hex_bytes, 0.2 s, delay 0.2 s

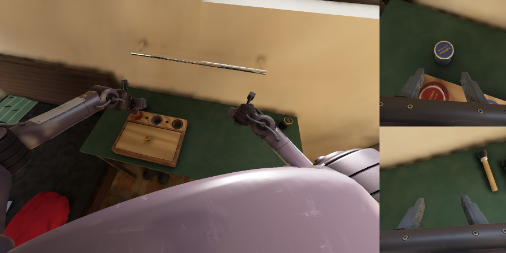R 245 612 420, 21 82 53, 92 0 -38, 64. L -278 623 499, -2 83 55, 100 2 2, 64. Base. Camera 723, 0 86 51, 100 0 0

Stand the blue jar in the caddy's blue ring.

8CFA398B37277F59536B28068058037FE8057F56B8800800800
